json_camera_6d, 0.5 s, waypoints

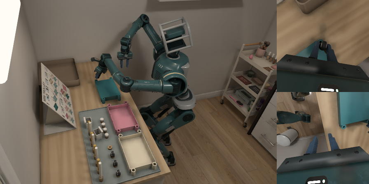R -112 -207 1723, -8 79 61, -93 16 -32, 36. L -319 -126 1707, -41 59 70, 45 -54 71, 25. Base. Camera 1049, 7 -79 -61
{"right": {"position": [-0.112, -0.207, 1.723], "rotation": [0.350, 0.597, -0.722, -0.933, 0.156, -0.323], "gripper": 0.036}, "left": {"position": [-0.319, -0.126, 1.707], "rotation": [-0.793, -0.608, 0.043, 0.449, -0.536, 0.715], "gripper": 0.025}, "base": [0.000, 0.000, 0.000]}

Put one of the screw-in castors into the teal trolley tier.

{"right": {"position": [-0.112, -0.207, 1.723], "rotation": [0.350, 0.596, -0.722, -0.933, 0.156, -0.323], "gripper": 0.036}, "left": {"position": [-0.330, -0.120, 1.709], "rotation": [-0.796, -0.604, 0.048, 0.447, -0.533, 0.718], "gripper": 0.000}, "base": [0.000, 0.000, 0.000]}
